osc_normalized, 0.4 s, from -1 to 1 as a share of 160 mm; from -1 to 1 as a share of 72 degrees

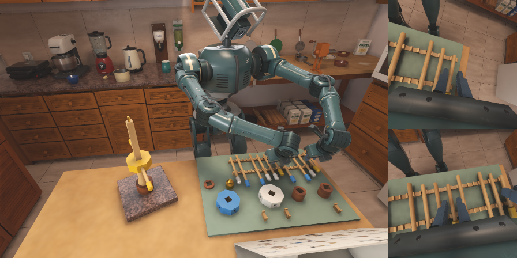R 467 49 46, -44 29 -85, 22 95 21, 21. L 500 202 45, -45 21 -87, 23 97 12, 21. Base. Camera 968 -473 655, -79 24 -56, 31 95 -3

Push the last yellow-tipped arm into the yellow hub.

[0.002, 0.000, -0.077, 0.000, 0.000, 0.000, 0.62, -0.001, -0.001, -0.081, 0.000, 0.000, 0.000, 0.62, 0.000, 0.000, 0.000]
